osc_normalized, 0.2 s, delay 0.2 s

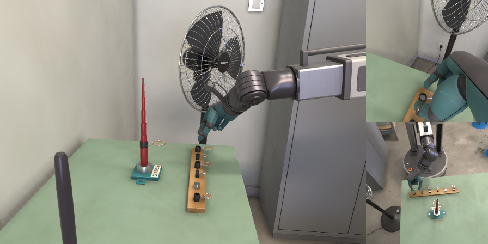R 719 79 83, 48 12 -87, 23 -97 0, 12, tips 15 26 122, 15 70 123, 6 36 87, -8 32 78, -18 32 70. Camera 561 912 404, 24 -92 -32, -96 -26 3

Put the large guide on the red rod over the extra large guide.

[-0.006, -0.016, -0.052, 0.000, 0.000, 0.000, 0.73, 0.000, 0.000, 0.000, 0.000, 0.000, 0.000, 0.000, 0.000, 0.000, 0.000, 0.000, 0.000, 0.000, 0.000, 0.000]
